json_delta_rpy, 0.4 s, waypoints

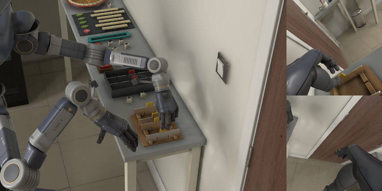R 517 -239 245, 0 0 -100, 100 0 0, 96, tips 15 -12 123, 21 106 124, 4 106 125, -13 107 122, -28 104 102. L 658 43 88, 3 -9 -100, -39 91 -9, 13, tips 15 -33 124, 24 -61 126, 7 -61 125, -10 -40 66, -21 -39 59. Base. Camera 705 -1378 1350, -7 78 -62, 99 10 1

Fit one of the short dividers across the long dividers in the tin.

{"right": {"position": {"x": 0.2, "y": 0.0, "z": -0.1}, "rotation": {"roll": 0.0, "pitch": -0.1, "yaw": 0.0}}, "left": {"position": {"x": 0.3, "y": 0.4, "z": -19.3}, "rotation": {"roll": -0.2, "pitch": -0.3, "yaw": 0.1}, "thumb": {"thumb_x": -0.6, "thumb_y": -0.5, "thumb_z": 0.0}, "index": {"index_x": 0.0, "index_y": 0.8, "index_z": 0.0}, "middle": {"middle_x": 0.0, "middle_y": -0.1, "middle_z": 0.0}, "ring": {"ring_x": -0.4, "ring_y": 0.0, "ring_z": -0.4}, "little": {"little_x": 0.2, "little_y": -0.1, "little_z": 0.0}}, "base": {"forward": 0.2, "left": -0.3, "turn_left": 0.0}}
